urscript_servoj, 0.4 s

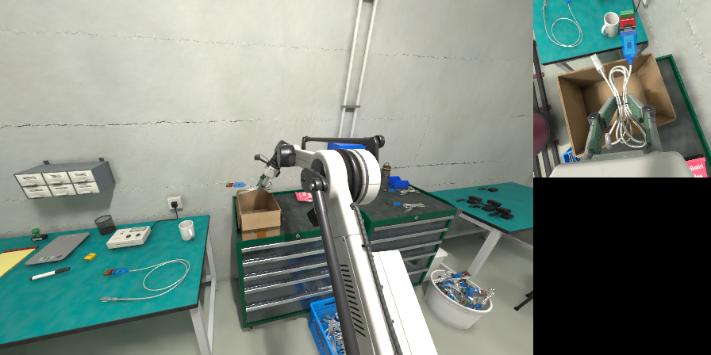R joints 5 48 100 30 78 88, 926 38 1112, 25 46 -85, 97 -16 20, 21. Torso joints 316. Base. Head -12 23. Camera 71 180 1529, 90 -19 -39, -21 -98 0
servoj([0.0919, 0.8297, 1.7390, 0.5168, 1.3607, 1.5296])
rq_move(212)
set_torso([0.316])
set_base([0.000, 0.000, 0.0000])
set_head([-0.2125, 0.3952])

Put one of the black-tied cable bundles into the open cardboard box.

servoj([0.0776, 0.7202, 1.8003, 0.4196, 1.2859, 1.8667])
rq_move(254)
set_base([0.000, 0.000, -0.0001])
